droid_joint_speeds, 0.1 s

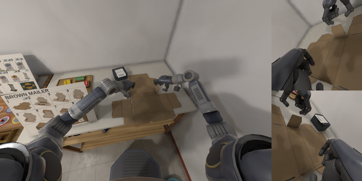R joints 51 50 -59 80 75 -69 -44, 568 -197 95, 12 15 -98, 59 78 19, 31, tips 16 15 107, 16 78 108, 6 43 75, -10 40 66, -22 39 59. L joints 36 50 -77 97 39 -58 15, 537 26 95, 15 -11 -98, -78 59 -19, 30, tips 16 -16 107, 16 -78 107, 6 -44 74, -10 -40 66, -21 -39 59. Torso joints 565. Base. Camera 111 -3 622, 64 -2 -77, -3 -100 0

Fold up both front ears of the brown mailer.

[0.71, -0.30, -0.13, 0.55, -0.03, -0.37, -0.13, 0.68, 0.000, 0.000, 0.000, 0.000, 0.000, 0.000, 0.000, 0.000, 0.000, 0.000, 0.000, 0.000, 0.000, 0.000, 0.000, 0.66, -0.33, -0.45, 0.76, -0.30, -0.33, 0.08, 0.69, 0.000, 0.000, 0.000, 0.000, 0.000, 0.000, 0.000, 0.000, 0.000, 0.000, 0.000, 0.000, 0.000, 0.000, 0.000, -0.002, 0.000, 0.000, 0.00]
